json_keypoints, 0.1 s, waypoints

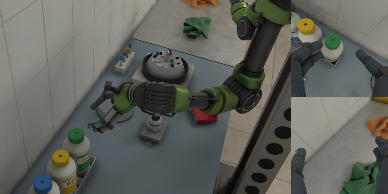R 453 -605 257, 60 -60 -54, -72 -69 -4, 126, tips 0 -75 146, 12 74 147, -12 74 147. L 477 472 245, 68 26 -69, 43 -90 8, 62, tips 0 40 146, 12 -39 147, -12 -39 147. Base. Camera 173 1145 973, 18 -74 -65, -94 -32 11
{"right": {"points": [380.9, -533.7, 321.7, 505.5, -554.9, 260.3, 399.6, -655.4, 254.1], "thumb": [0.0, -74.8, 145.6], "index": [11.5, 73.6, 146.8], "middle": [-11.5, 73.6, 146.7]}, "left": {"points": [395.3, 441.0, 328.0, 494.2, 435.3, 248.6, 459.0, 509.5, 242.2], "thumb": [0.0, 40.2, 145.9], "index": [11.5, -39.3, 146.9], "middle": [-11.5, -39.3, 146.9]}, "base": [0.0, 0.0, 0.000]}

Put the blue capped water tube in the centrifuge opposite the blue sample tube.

{"right": {"points": [380.8, -533.1, 321.7, 505.5, -554.4, 260.5, 399.6, -654.8, 254.1]}, "left": {"points": [408.9, 379.1, 320.6, 498.6, 371.7, 235.6, 480.8, 429.8, 233.6], "thumb": [0.0, 28.2, 145.9], "index": [11.5, -27.2, 146.9], "middle": [-11.5, -27.2, 146.9]}}
